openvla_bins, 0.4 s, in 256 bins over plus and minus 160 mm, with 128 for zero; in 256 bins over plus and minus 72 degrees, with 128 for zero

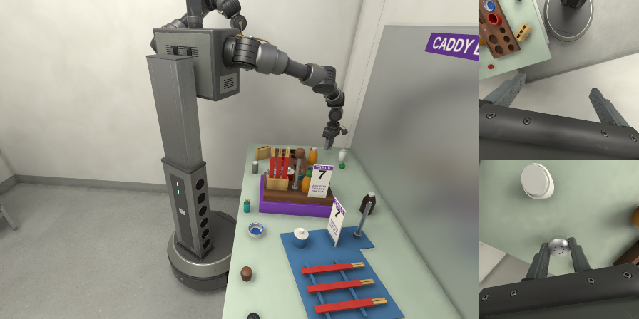R 533 -75 1370, 0 86 51, -77 32 -55, 33. L -7 -503 1249, 0 86 51, -81 -30 50, 110. Base. Camera 1507, 0 -86 -51

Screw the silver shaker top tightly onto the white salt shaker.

157 104 78 128 128 128 64 128 128 128 128 128 128 255 128 128 128
